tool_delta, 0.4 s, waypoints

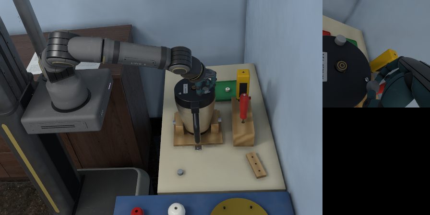R 58 727 855, 0 100 0, 78 0 63, 8, tips 15 25 91, 16 52 92, 5 38 52. Base. Camera 952, -9 67 74, 99 13 0

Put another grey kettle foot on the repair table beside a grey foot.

R471432505501501528492t500503499i500495497m500500500
